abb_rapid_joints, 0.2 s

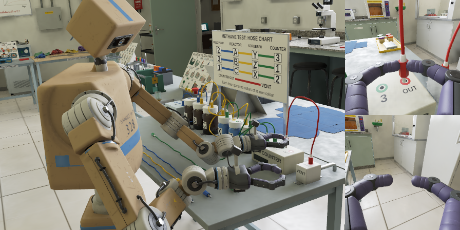R joints 32 37 -75 120 73 -36 100, 516 -241 185, 100 0 0, 0 -100 0, 26, tips 0 -22 130, 0 21 130. L joints 44 11 -76 66 58 -32 126, 647 171 125, 99 10 1, 10 -99 0, 7, tips 0 13 129, 0 -11 131. Torso joints 444. Base. Camera 253 -1147 629, -2 96 -28, 100 0 -7
T_ROB_R: MoveAbsJ [31.6,37.5,-75.4,120.5,72.6,-36.3,99.6], vmax, fine, tool0;
T_ROB_R: g_MoveTo 25.9;
T_ROB_R: Set_thumb [0.0,-21.9,130.4];
T_ROB_R: Set_index [0.0,20.6,130.4];
T_ROB_L: MoveAbsJ [44.5,10.6,-76.3,66.4,58.1,-32.4,125.9], vmax, fine, tool0;
T_ROB_L: g_MoveTo 7.3;
T_ROB_L: Set_thumb [0.0,13.4,129.3];
T_ROB_L: Set_index [0.0,-10.5,130.7];
Set_torso [443.7];
Set_base [0.0,0.0,0.0];

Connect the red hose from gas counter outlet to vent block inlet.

T_ROB_R: MoveAbsJ [31.6,37.5,-75.4,120.5,72.6,-36.2,99.6], vmax, fine, tool0;
T_ROB_R: g_MoveTo 25.8;
T_ROB_R: Set_thumb [0.0,-22.2,129.6];
T_ROB_R: Set_index [0.0,20.6,130.5];
T_ROB_L: MoveAbsJ [45.5,9.0,-74.6,61.7,54.2,-30.8,128.8], vmax, fine, tool0;
T_ROB_L: g_MoveTo 0.0;
T_ROB_L: Set_thumb [0.0,-3.1,117.5];
T_ROB_L: Set_index [0.0,13.5,112.7];
